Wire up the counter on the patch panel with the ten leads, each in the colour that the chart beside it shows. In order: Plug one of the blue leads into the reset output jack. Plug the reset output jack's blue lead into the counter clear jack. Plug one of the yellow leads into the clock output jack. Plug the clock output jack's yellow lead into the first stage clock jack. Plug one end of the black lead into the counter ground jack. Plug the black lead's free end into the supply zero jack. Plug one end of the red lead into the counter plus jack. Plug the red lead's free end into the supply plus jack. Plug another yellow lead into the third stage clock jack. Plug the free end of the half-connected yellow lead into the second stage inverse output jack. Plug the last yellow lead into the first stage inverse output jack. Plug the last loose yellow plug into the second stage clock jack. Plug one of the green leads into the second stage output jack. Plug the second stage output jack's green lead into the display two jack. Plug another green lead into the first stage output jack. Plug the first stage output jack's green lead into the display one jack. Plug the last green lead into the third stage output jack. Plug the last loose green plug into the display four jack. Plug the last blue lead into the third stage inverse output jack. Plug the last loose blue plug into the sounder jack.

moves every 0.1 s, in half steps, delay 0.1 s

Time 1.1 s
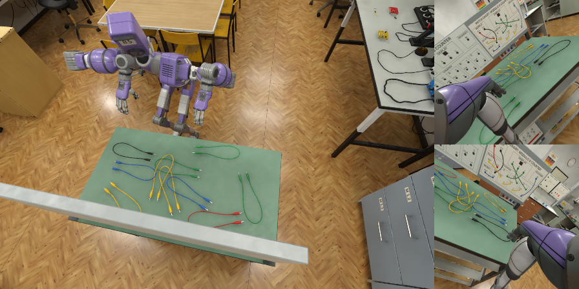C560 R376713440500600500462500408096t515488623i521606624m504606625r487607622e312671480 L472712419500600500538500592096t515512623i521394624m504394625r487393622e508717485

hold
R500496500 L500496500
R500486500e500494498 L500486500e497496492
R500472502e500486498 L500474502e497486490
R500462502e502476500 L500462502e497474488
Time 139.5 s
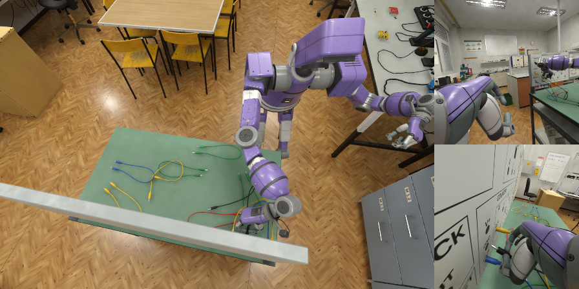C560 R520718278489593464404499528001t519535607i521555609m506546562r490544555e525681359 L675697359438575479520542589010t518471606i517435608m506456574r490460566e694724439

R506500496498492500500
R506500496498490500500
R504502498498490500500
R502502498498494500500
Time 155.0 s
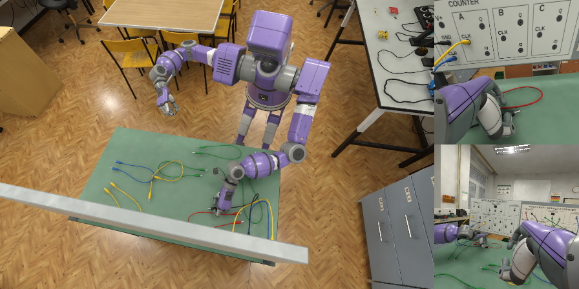C560 R443698408547575454482457411010t518529606i518565608m507543574r490540566e455689516 L486751307452586486496513599010t518471606i517435608m506456574r490460566e580718363

L498516501t500498500i500503500e500500500
L500514500t500496500i501505500
L501510497t500496500i501505500
L500506500t500497500i501505500
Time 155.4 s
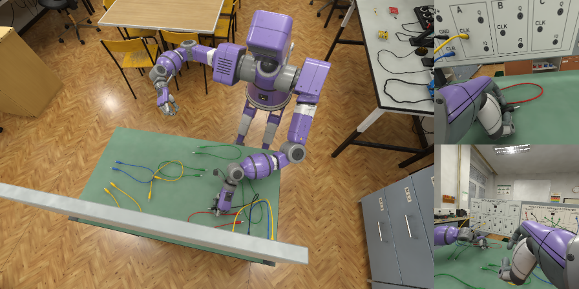C560 R443698408547575454482457411010t518529606i518565608m507543574r490540566e455689516 L486755307452586486496513599006t518469606i518438608m506456574r490460566e580719363

L498502501t500498500i500505500
L500504500t500498500i500505500
L500504500t500498500i500505500
L500504500t500497500i500501500
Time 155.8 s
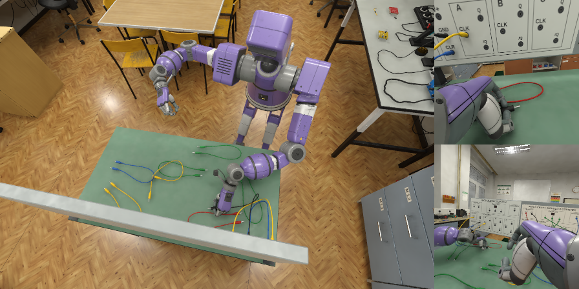C560 R443698408547575454482457411010t518529606i518565608m507543574r490540566e455689516 L486755307451586486496514599001t518466607i518443608m506456574r490460566e580719363

Lt500497498i501505497m500500499r500500499
L500498500t501491494i502511493m500500497r500500497
L500490500t501487491i503515489
L500488500i503515490m500500497r500500497
Lt501489494i503512493m500500497r500500497
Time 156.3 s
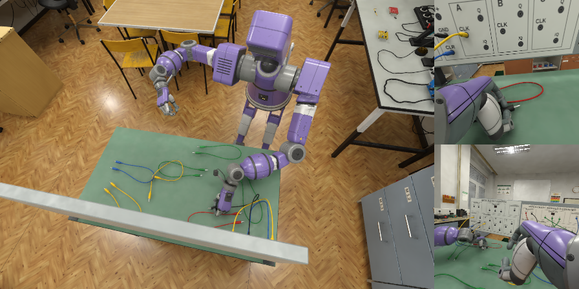C560 R443698408547575454482457411010t518529606i518565608m507543574r490540566e455689516 L486755307452586486496513599000t518465606i518444608m506456571r490460563e580719363

Lt500493497i501508496m500500497
Lm500500497r500500497
Lm500500497r500499497
Lt500495497i501506496r500500498
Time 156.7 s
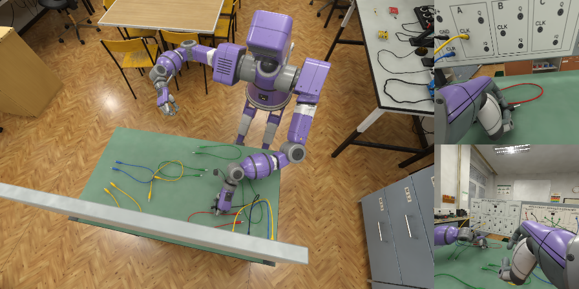C560 R443698408547575454482457411010t518529606i518565608m507543574r490540566e455689516 L486754307451586486496513599000t518465606i519444608m506456568r490460560e580719363

L502502499t500498499i500503499m500500501r500500501
L503504496502498499500t500501500i500499500
L503504496t500501500r500500502
L502500499500500500500t500502500i500498500
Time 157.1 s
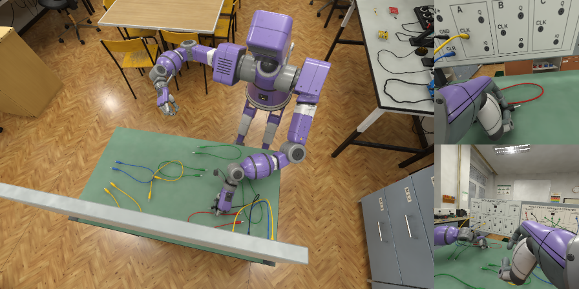C560 R443698408547575454482457411010t518529606i518565608m507543574r490540566e455689516 L487755307452587486495513599001t518466606i518443609m506456568r490459560e580719363

Lt500504500i499495500m500500502r500500501
L500496500t500505501i499492499m500501503r500500503
L500492500t500503500i499494499m500501504r500500504
L500486500r500500504
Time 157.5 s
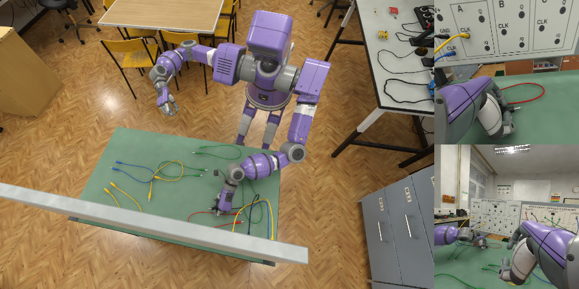C560 R443698408547575454482457411010t518529606i518565608m507543574r490540566e455689516 L487754307452587486495513599007t518470606i518439608m506457569r490459561e580719363

L502482499m500500502
L506478499m500499502r500500502
L518474500
L529470501m500499502
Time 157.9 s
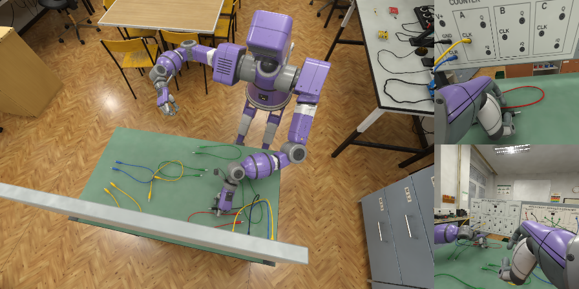C560 R443698408547575454482457411010t518529606i518565608m507543574r490540566e455689516 L487751307452586486495513599010t518471606i518436608m506457573r490459565e581718362

L539472503m500500501
L546476503e547494486
L531486501
L511494499
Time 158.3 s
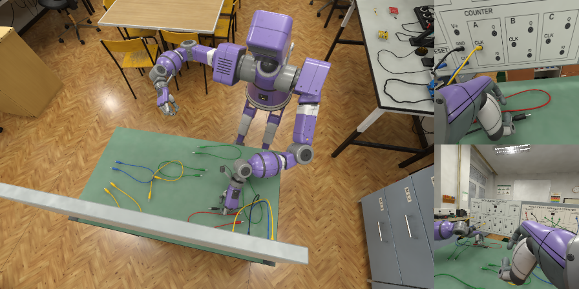C560 R443698408548575454482457411010t518529606i518565608m507543574r490540566e455689516 L495745307452586486495513599010t518471606i518435608m506457574r490459566e589718360

hold
hold
L482510500500504500500
L464522499500506500500
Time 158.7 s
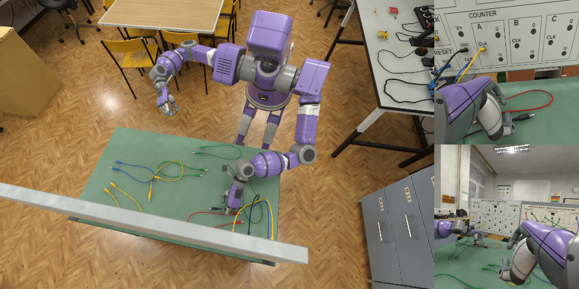C560 R443698408547575454482457411010t518529606i518565608m507543574r490540566e455689516 L496744307452587486495513599010t518471606i518435608m506457574r490459566e591717360

L460530499499508498500
L467530500497510499500
L480526501498508501500
L491524500500506500500
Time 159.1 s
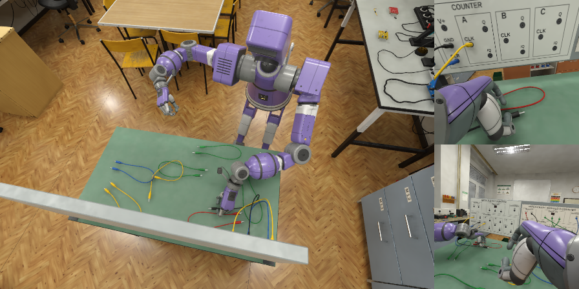C560 R443698408547575454482457411010t518529606i518565608m507543574r490540566e455689516 L489749307452587489501514599010t518471606i518435608m506457574r490459566e585718361

L496520500
L498516501t500497500i501503500
L500514500t500495500i501505500
L502512499
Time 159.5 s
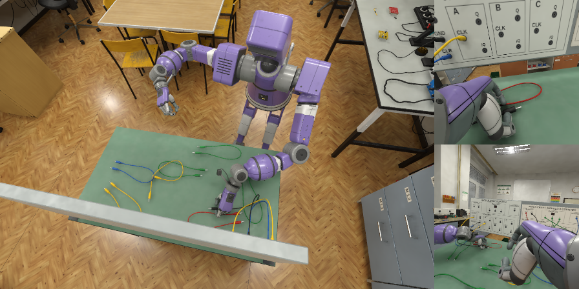C560 R443698408547575454482457411010t518529606i518565608m507543574r490540566e455689516 L488754307451587490504514599009t518470606i518436608m506457574r490459566e584719362

Li500505500
L500502500i500505500
L500502500t499499500i500505500
L500504500t500498500i501505500
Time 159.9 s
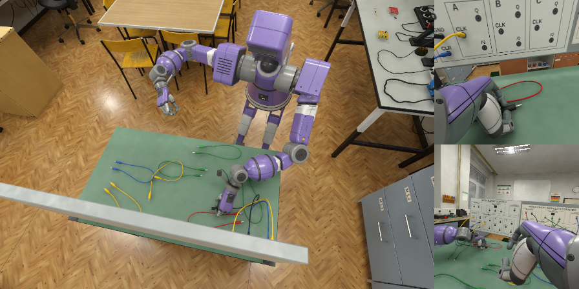C560 R443698408547575454482457411010t518529606i518565608m507543574r490540566e455689516 L488755307451587490504514599002t518466606i518442608m506457574r490459566e584719362

L500506500t500501500i500501499
Lt500496497i501506496m500500499r500500498
L501498502t501490494i502511493m500500497r500500497
L501490502t501486492i503514491
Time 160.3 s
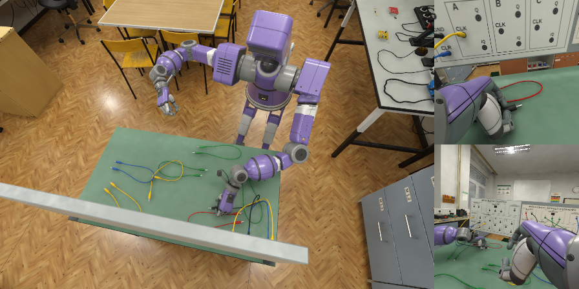C560 R443698408547575454482457411010t518529606i518565608m507543574r490540566e455689516 L488756307451587490504514599000t518466606i519444608m506457573r490459565e584719363

L500488500m500500497r500500497
Lt501489494i503512493m500500497r500500497
Lt500493497i501508496m500500497
Lm500500497r500500497
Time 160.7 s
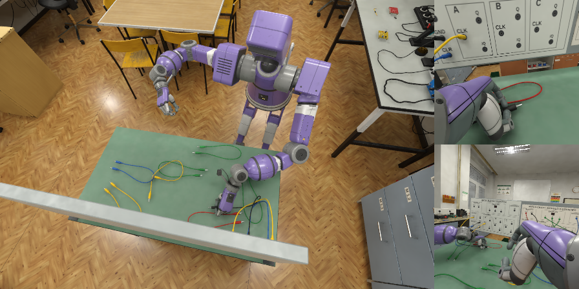C560 R443698408547575454482457411010t518529606i518565608m507543574r490540566e455689516 L488754307451587490504514599000t518465606i518444608m506457570r490459562e584719362

L500498500t500492496i502509495m500500497
L500486500t500491495m500500497r500499497
L499472498500502500500i502510494m500500497r500499497e503486488
L499458498m500500497e503480483
